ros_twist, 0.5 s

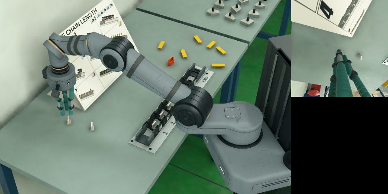R 582 -371 56, 1 0 -100, -94 -35 -1, 20. Base. Camera 639 940 1272, -20 -72 -67, -96 27 0

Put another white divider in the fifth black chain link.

twist: {linear: {x: -0.002, y: 0.003, z: -0.049}, angular: {x: -0.02, y: 0.01, z: 0.03}}
gripper: {position: 0.020}
cmd_vel: {linear: {x: 0.000, y: 0.000}, angular: {z: 0.000}}
